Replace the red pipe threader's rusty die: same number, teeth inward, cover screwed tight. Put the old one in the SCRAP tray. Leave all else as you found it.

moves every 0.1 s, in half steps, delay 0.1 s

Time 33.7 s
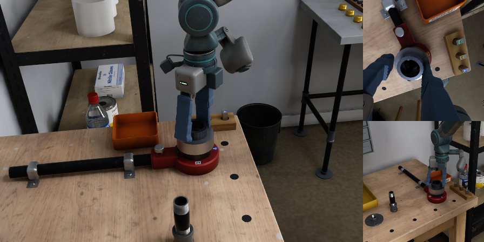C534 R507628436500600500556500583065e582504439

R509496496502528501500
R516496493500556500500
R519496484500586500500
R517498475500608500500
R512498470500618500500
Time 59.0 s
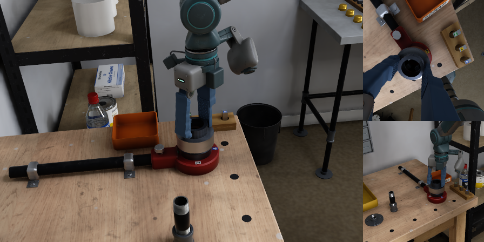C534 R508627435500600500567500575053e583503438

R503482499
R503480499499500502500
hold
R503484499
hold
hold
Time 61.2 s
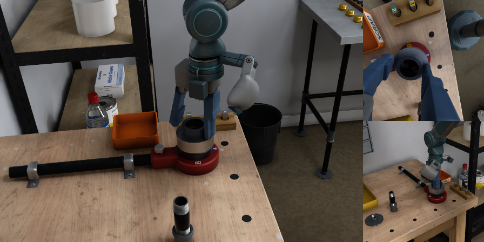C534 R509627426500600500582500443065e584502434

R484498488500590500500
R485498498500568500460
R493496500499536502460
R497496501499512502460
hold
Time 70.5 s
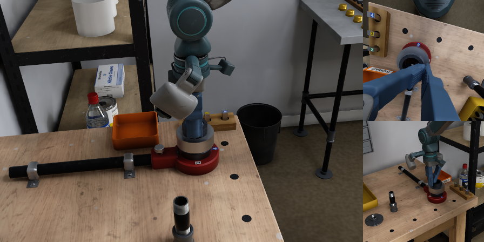C534 R503625423500600500503500400000e581505432

R504496500500500500500
hold
hold
R503488495
R504478493
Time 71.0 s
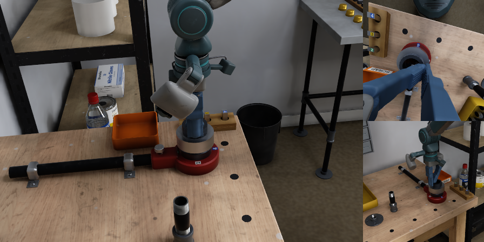C534 R503625423500600500503500400000e582505432

R504476493
R504482498500500500540
R501488498500500500540
R500494500500500500540
R503498499500500500540
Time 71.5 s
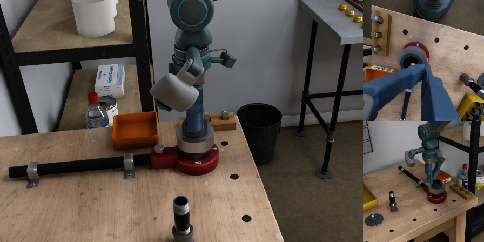C534 R503620423500600500503500400002e583503432

R503498499500500500540
R503496499500500500527
hold
R503498499
R503500499
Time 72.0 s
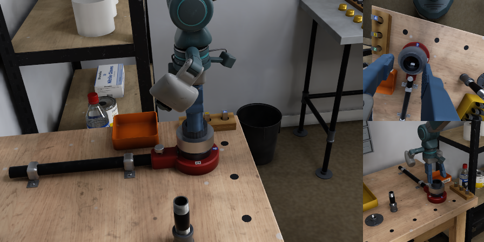C534 R503620423500600500503500400065e583503432

R503514499
R503528499
R502530504
R503522507
R504510505
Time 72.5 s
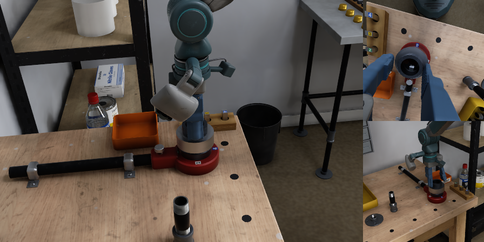C534 R503626423501600500503500400065e581505432

hold
hold
R502498501500500500460
R502498501500500500460
R503498499500500500460
R503496499501500503460
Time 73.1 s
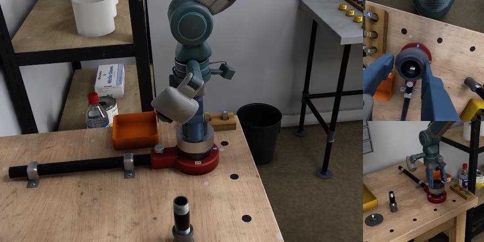C534 R504627424501600500503500400060e580506433

R503496499499500502490
R503496499500500500490
R503496499500500500490
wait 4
R497496498500524500500
R490496501500552500500
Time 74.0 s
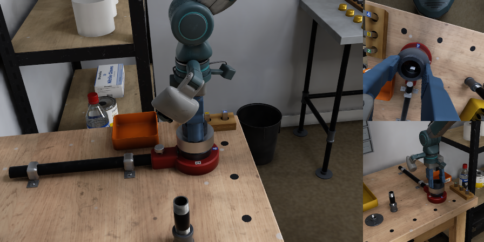C534 R503627424500600500503500400053e581506433

R483496504500580500500
R481496507502600501500
R481496512502608501500
R485496517502608501500
R487496520502608501500
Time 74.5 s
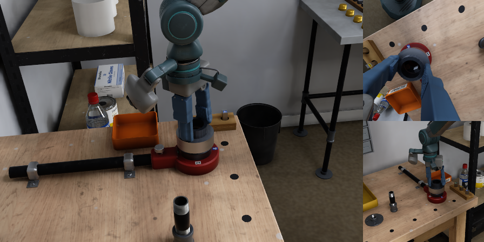C534 R499627425500600499433500426053e578509434

R493496524503610499500
R497496524503610499500
R501496524503606499500
R505496519503588499500
R506496513501566498500
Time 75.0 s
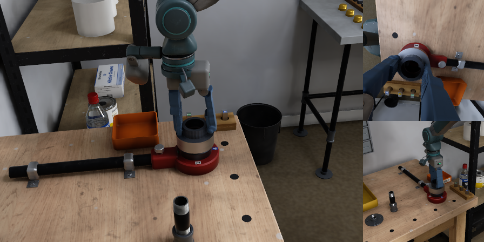C534 R497628432500600499402500518053e577510437

R505496508501536498500
hold
hold
R500496493500472500500
R497496486500442500500
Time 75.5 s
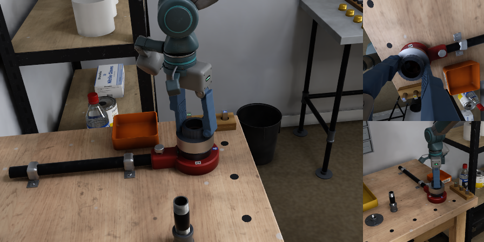C534 R497628434500600500412500547053e577509437

R498496480500414500500
R501496475500394500500
R507496474498384499500
R511496474498382499500
R516496477498382499500
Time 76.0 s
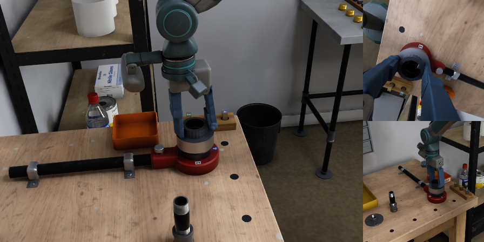C534 R497627428499600500405500469053e577510435

R521496480500384500500
R526496485500384500500
R527496491501384498500
R526496495499390497500
R525496501501402498500
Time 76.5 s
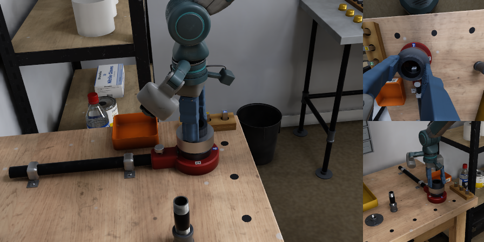C534 R502627424499600500484500401053e580507433

R520494503501422498500
R517492503500442500500
R511484502500468500500
R504476500
R503478499
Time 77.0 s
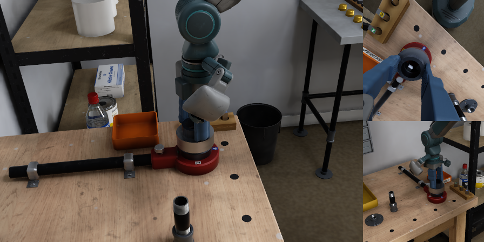C534 R506627424500600500547500412053e583504433

R503486499
hold
hold
hold
R501472498
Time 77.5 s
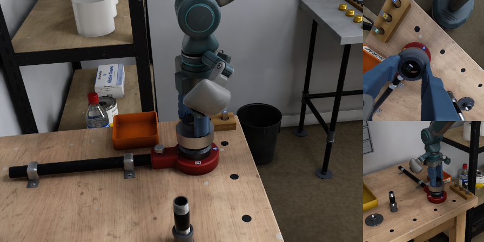C534 R506624424500600500547500412053e584503433

R497450493502506501500
R479448473502530501500
R454466448502556501500
R431484425500580500500
R419494410500596500500
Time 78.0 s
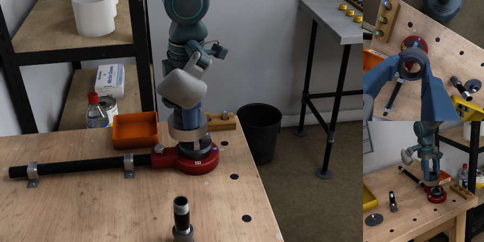C534 R499616417500600500519500402053e583503430

R417504407501602503500
R423518415502594504500
R448556443501564503500
R476592474500532504500
R494592494498512503500
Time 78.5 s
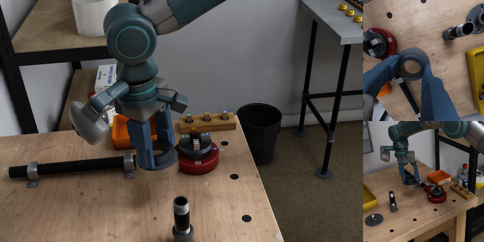C534 R481625397501600501446501416053e569526419

R502566501
R503542502
R504526500
R503510499
R503504502501500498512
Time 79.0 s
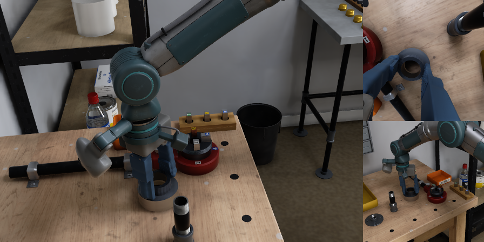C534 R480641396500600500444499417053e565535418

R503498502
hold
hold
hold
hold
R501476498
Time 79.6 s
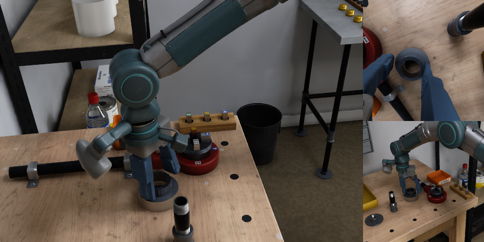C534 R480641396500600500443500418065e564536418

R499450497
R501416498
R509404508499506502460
R526422542499526502460
R544456578499548502460
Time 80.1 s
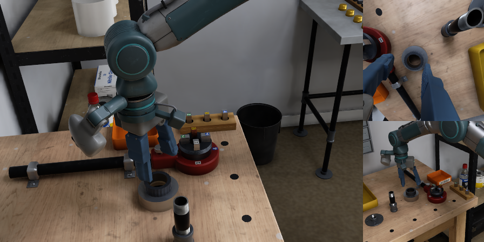C534 R480626397500600500442500419065e568528419

R552482600499560502460
R555494602499562502480
R557498603500562500500
R553498601500562500500
R547498588500554500500
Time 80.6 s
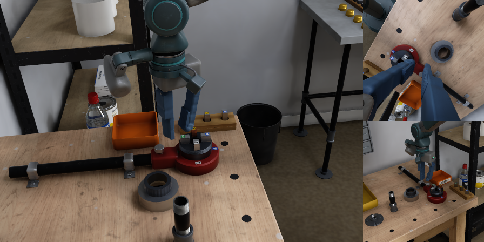C534 R493621421498600499409497458021e578509432

R540502569502542501500
R524512541502526501500
R511520516
R505514503501502498500
R503502499
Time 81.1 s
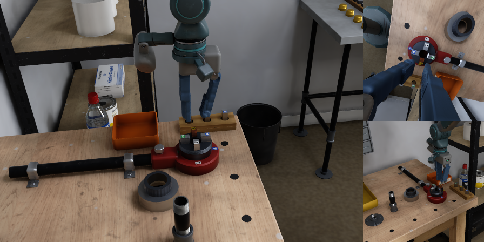C534 R501624437496600499401496491021e582504439

hold
hold
hold
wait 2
R500520500
R498542499
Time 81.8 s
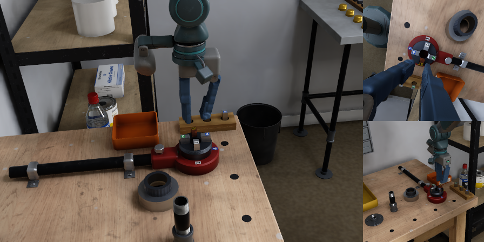C534 R501624437497600499400497491021e582504439

R501548498
R504536498
R507518500
hold
hold
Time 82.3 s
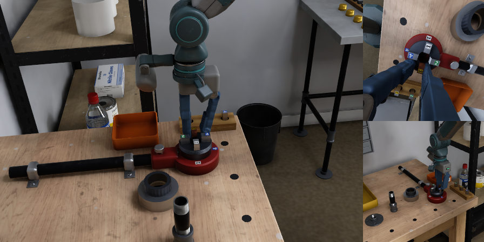C534 R501634437497600499400497491021e578509439

R503500499500498500479
hold
hold
hold
hold
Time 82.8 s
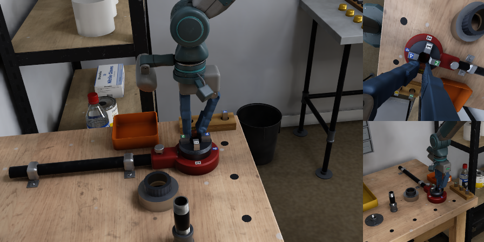C534 R501634437497600499401497490011e578509439

hold
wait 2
R503482499
R503462499
R503436499
R499422502
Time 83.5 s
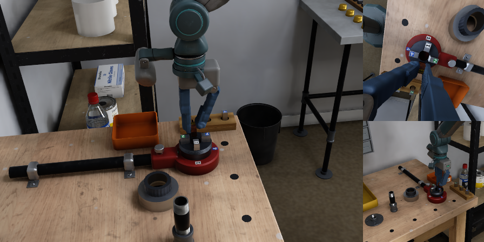C534 R501629437497600499401497490011e579507439

R473420514
R443430531
R415458547500502500500
R401486554
R397506557
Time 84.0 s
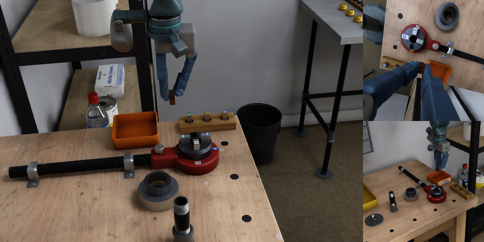C534 R487613445497600499401497490011e578508442

R404518554
R428550540
R457578525
R479576511
R496554502
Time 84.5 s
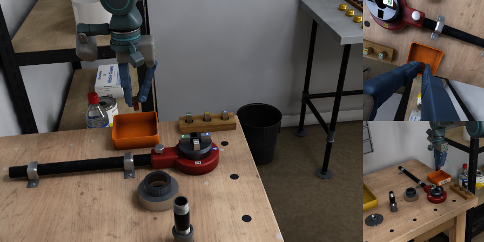C534 R467626456498600499400497491011e562536449

R503526499
R506506499
hold
hold
R503516499
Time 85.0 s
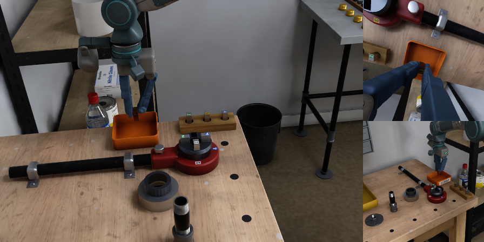C534 R467631456496600499401496490011e561539449

R503536499
R504546498
R504542498
R504532498
R503522499
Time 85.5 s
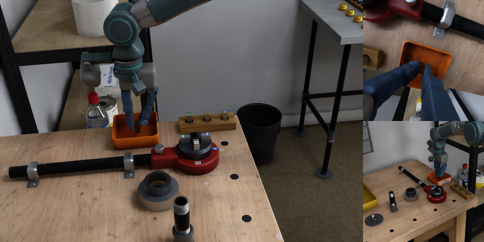C534 R467641456497600499401497491011e559544449

R503508499
R504500500500502500510
hold
hold
R504498498
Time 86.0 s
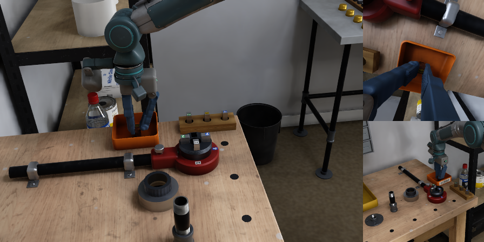C534 R467644456497600499400497491018e559546449

hold
hold
hold
R501470498
R500440500
R504404500
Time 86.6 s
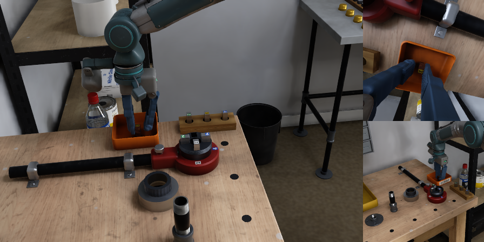C534 R466642456497600499400497491021e559545449

R518388502
R552398506
R590428513
R615460519
R626486521
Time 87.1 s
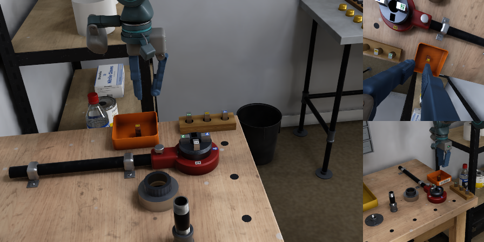C534 R476619458496600499400496491021e569522449

R628500520
R622508519
R591540511
R554570507
R524572503
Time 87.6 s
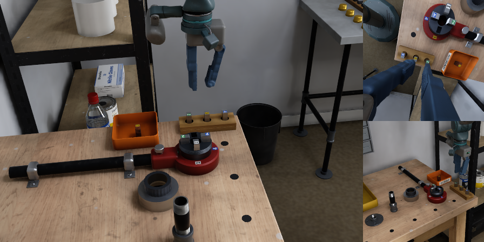C534 R507620463495600499400495491021e586500452

R509548501
R504518498
R504502498
hold
hold
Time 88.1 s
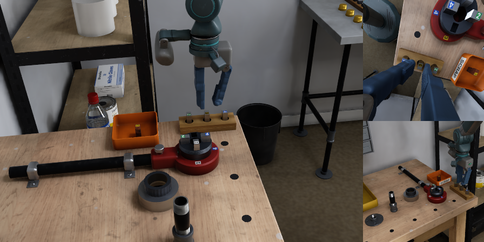C534 R509632463497600499400497491021e583504453

hold
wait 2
R500512500
R500528500
R500536500
R500532500
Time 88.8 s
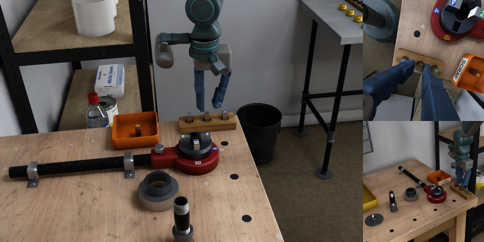C534 R509635463497600499400497491021e581506453

R503526499
R507520500
R506508499
hold
hold
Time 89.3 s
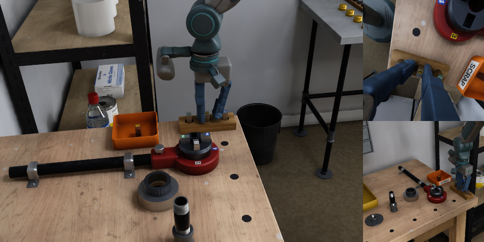C534 R509642464497600499400497491021e578509453

R504498498500502500479
hold
hold
R503496499
hold
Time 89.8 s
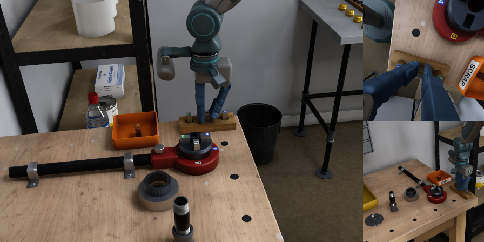C534 R509642463497600499400497492011e578509453

hold
R503474499
R501448498502498501500
R502416497502490501500
R502402492500476500500
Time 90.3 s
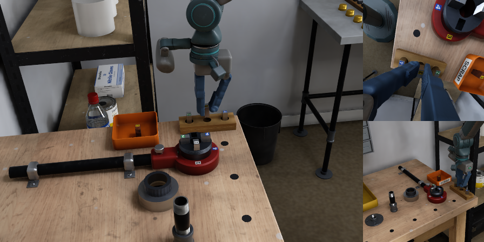C534 R509635463496600500400496491011e581506453

R499426483498444499500
R496466472498414499500
R494492468500398500500
R495496469500396500500
R498496468500396500500
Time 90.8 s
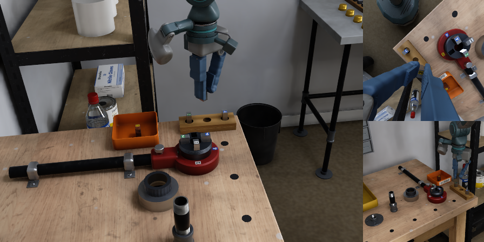C534 R508622458498600498428497430011e586500450

R498498468497396501500
R498498468497396501500
R495498469500396500500
R495496469500396500500
R497496470500396500500
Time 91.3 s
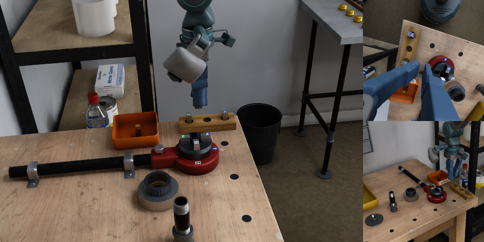C534 R506623449501600497517497402011e584502446

R497496470498396499500
R498498468498394499500
R497498470500394500500
R497498470499398502500
R496504472500404500500
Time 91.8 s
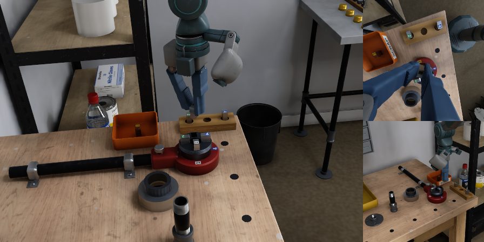C534 R505623441503600499592496460011e582504442

R499512476500416500500
R500524484500448500500
R501532494
R503522499
R503506499499500502500
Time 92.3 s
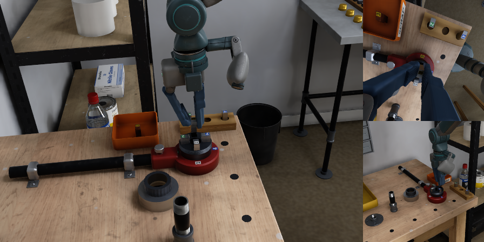C534 R504629437504600500600496509011e579507439

hold
R503496499
hold
hold
hold
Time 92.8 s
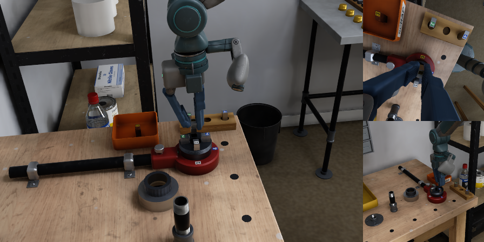C534 R504629437504600500600497509011e579507439

hold
R503498499501498498500
R503500499502498497500
R503502499505500496500
R503504499
R503506499500500500500
R503508499
